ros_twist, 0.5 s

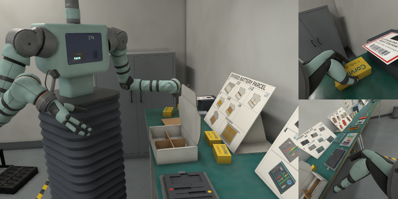R 410 -249 226, 27 84 -47, 81 -47 -36, 81, tips 13 -10 103, 18 89 104, 3 90 105. L 197 642 34, 34 34 -87, 70 -71 0, 30, tips 13 -11 104, 13 -71 105, 5 -37 63. Base. Camera 1018 -649 463, -64 73 -25, 76 65 -4

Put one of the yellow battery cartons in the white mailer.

right_twist: {linear: {x: 0.001, y: 0.001, z: 0.000}, angular: {x: 0.00, y: 0.00, z: 0.00}}
right_gripper: {position: 0.081}
right_thumb: {thumb_x: 0.000, thumb_y: 0.000, thumb_z: 0.000}
right_index: {index_x: 0.000, index_y: 0.000, index_z: 0.000}
right_middle: {middle_x: 0.000, middle_y: 0.000, middle_z: 0.000}
left_twist: {linear: {x: -0.013, y: -0.004, z: 0.023}, angular: {x: 0.00, y: 0.00, z: 0.00}}
left_gripper: {position: 0.014}
left_thumb: {thumb_x: 0.002, thumb_y: -0.023, thumb_z: -0.004}
left_index: {index_x: 0.003, index_y: 0.028, index_z: -0.004}
left_middle: {middle_x: 0.000, middle_y: 0.000, middle_z: -0.013}
cmd_vel: {linear: {x: 0.000, y: 0.000}, angular: {z: 0.000}}
